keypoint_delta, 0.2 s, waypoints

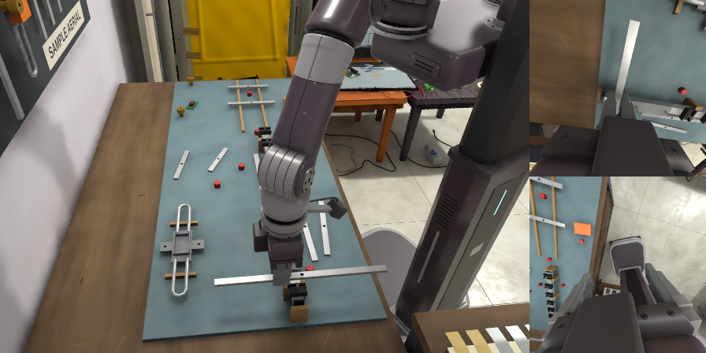R 247 406 1187, 0 100 0, 85 0 53, 94. L 37 573 447, 1 100 1, -11 0 99, 11. Base. Camera 667, 1 63 78, 100 -2 0

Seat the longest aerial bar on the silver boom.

R500500500 L500501497500500488498500509 B500500500
